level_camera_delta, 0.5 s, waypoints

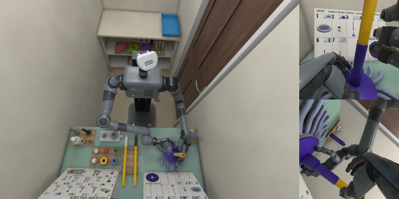R 242 1051 82, 68 0 -74, 73 -6 68, 43, tips 17 13 124, 26 72 125, 6 73 124, -15 73 121. L 294 1170 54, -62 77 -15, -15 7 99, 61, tips 17 -8 124, 27 -86 125, 6 -85 125, -17 -95 119. Base. Camera 2051, 6 90 44, 100 -6 0

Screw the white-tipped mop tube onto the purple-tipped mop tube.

R351490424560482521493t499507500i500500499r500500500 L506398504491485532499t500499500i500501500m500500500r500508502 B500500500
